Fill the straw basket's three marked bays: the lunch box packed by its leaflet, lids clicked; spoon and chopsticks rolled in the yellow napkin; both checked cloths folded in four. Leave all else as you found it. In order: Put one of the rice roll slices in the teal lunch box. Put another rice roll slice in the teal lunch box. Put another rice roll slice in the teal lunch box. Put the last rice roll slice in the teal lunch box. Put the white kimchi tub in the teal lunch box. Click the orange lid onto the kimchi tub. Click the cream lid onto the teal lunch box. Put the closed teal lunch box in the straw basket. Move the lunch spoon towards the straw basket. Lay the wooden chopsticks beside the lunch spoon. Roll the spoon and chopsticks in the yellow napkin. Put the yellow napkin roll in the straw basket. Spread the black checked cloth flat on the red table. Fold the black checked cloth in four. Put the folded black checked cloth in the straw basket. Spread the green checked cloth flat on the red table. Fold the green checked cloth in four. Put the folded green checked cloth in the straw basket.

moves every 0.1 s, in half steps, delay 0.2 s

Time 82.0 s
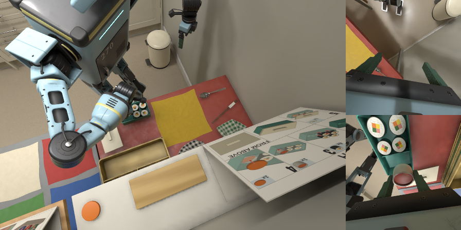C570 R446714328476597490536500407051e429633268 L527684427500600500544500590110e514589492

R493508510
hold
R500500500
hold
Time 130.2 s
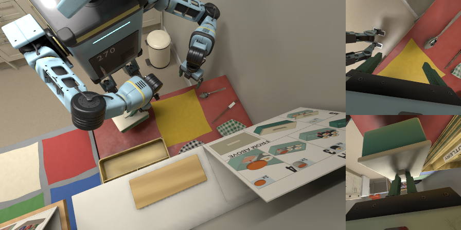C570 R455704322444571457561500421015e441626298 L535709376500600500578500437110e555666450

R485494441500466500500e467474479
R484496443500464500500
R484496443500464500500
R484496443499464502500
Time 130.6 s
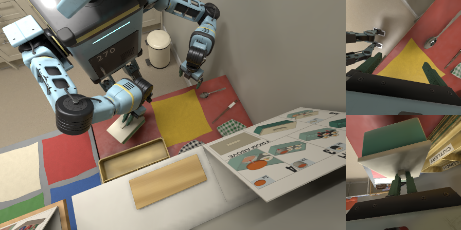C570 R451703308458571444580500440015e434620293 L535709376500600500578500437110e555666449

R486496445499464502500e448488471
R486496445500466500500e444488472
R486496443500466500500e439482473
R491498441500468500500e430498470
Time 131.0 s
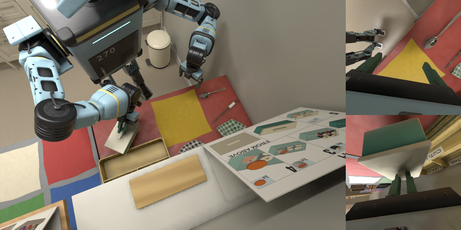C570 R448703296475571434593500464015e424616287 L535709376500600500578500437110e555666450

R496498438500470500500e416514466
R498500439500472500500e411524468
R498502439500472500500e408530474
R499498437498470499500e404526479
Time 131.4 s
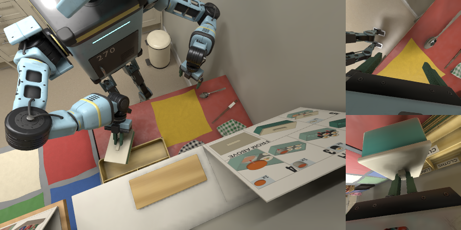C570 R446703282492571430599500488015e408616280 L535709376500600500578500437110e555665450

R498500439500470500500e402530486
R498500439500472500500e402534493
R501496437499472497500e406530500
R498502439500472500500e412532506
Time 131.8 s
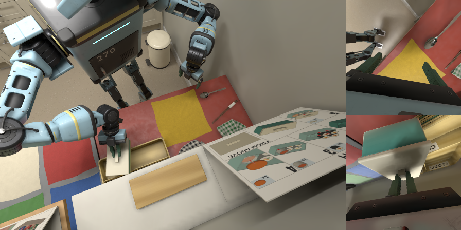C570 R445703268507571430599500511015e387623275 L535709376500600500578500437110e555666449

R500498439498474499500e422528509
R507498444498482499500e456516507
R513502450500490500500e489506503
R520496450e504496499
